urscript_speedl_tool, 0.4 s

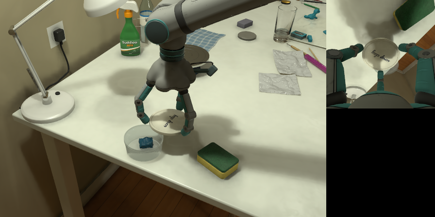R 19 568 732, -1 100 -4, -44 -4 -90, 111, tips 0 -64 179, 57 33 179, -57 32 179. Camera 660, 0 59 81, 100 0 0

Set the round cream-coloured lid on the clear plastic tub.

speedl(in_tool([-0.107, 0.110, 0.004, -0.04, 0.00, 0.00]), a=5)
rq_move(122)
set_thumb([0.000, 0.000, 0.000])
set_index([0.000, 0.000, 0.000])
set_middle([0.000, 0.000, 0.000])
